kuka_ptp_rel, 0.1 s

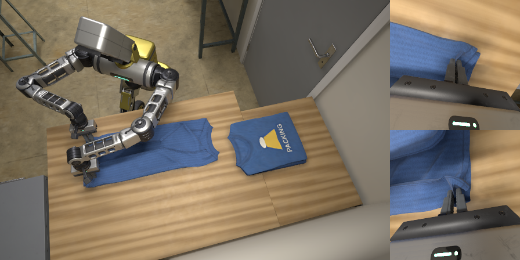R joints 88 38 -81 120 -104 83 50, 420 -68 29, 32 20 -93, 53 -85 -1, 8. L joints 100 3 -100 55 -86 86 84, 571 19 28, 16 9 -98, 53 -85 1, 3. Torso joints 234. Base. Camera 663 524 1223, -36 -9 -93, -31 95 3

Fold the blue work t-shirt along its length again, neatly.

R: PTP_REL {A1 0.46, A2 -0.27, A3 0.39, A4 -0.11, A5 0.59, A6 0.46, A7 0.12}
R: GRIP(4.3)
L: PTP_REL {A1 0.42, A2 0.59, A3 0.24, A4 0.89, A5 0.08, A6 0.07, A7 0.29}
L: GRIP(3.4)
